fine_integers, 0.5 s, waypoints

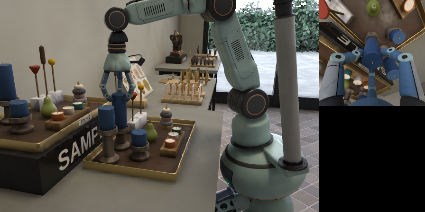R 457 73 200, 0 1 -100, 6 100 1, 44, tips 0 -29 146, 27 16 146, -25 15 146. Base. Camera 391 941 428, -8 -95 -29, -100 8 1
45707,7310,20003,875,31390,105,4386,0,-2928,14609,2679,1568,14602,-2549,1478,14614,0,0,0

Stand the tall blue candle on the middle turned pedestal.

45707,7310,19203,749,31452,55,4215,0,-3033,14604,2803,1558,14607,-2632,1597,14613,-67,20,-2
